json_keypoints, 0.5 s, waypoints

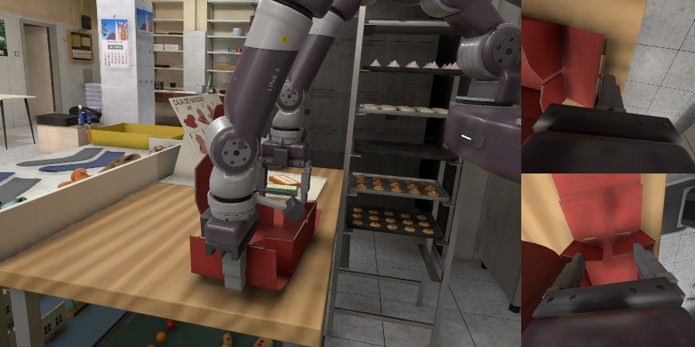R 462 -103 82, 0 0 -100, -100 5 0, 87. L 478 209 35, 0 -16 -99, 7 98 -16, 0. Base. Camera 326 734 347, 21 -94 -25, -97 -23 4
{"right": {"points": [462.4, -102.4, 202.2, 515.3, -105.2, 82.0, 408.7, -100.0, 82.4]}, "left": {"points": [478.1, 228.8, 153.5, 478.3, 219.0, 33.5, 476.8, 199.3, 36.8]}, "base": [0.0, 0.0, 0.000]}

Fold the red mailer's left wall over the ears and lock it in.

{"right": {"points": [459.8, -104.2, 187.9, 512.4, -107.3, 67.4, 404.7, -101.9, 68.5]}, "left": {"points": [479.0, 228.9, 193.3, 476.9, 194.8, 77.9, 475.6, 176.3, 85.1]}, "base": [0.1, 0.0, 0.000]}
